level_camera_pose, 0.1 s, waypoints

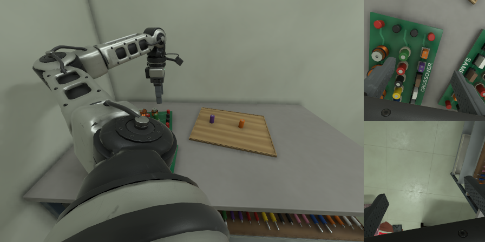R 358 33 -179, 0 100 0, -31 0 95, 110. L -91 237 553, 0 100 1, 6 1 -100, 80. Base. Head 72 33. Camera 407, 0 55 84, 100 0 0
R590508205500600500469500595110 L477559388500600501506501400080 B500500500 E500500

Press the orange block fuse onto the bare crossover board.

L482559390500600500507500400080 E497501
